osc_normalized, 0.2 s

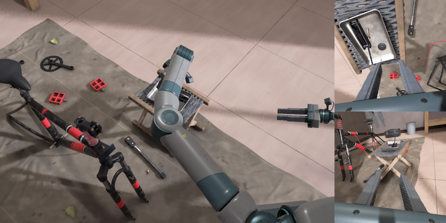R 650 -87 356, 33 91 -26, 85 -41 -33, 45. L 817 443 437, 26 29 -92, -69 72 3, 41. Camera -166 537 1596, 58 -7 -81, -11 -99 1

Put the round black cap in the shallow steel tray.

[0.000, 0.000, 0.000, 0.000, 0.000, 0.000, 0.30, 0.000, 0.000, 0.000, 0.000, 0.000, 0.000, 0.36]
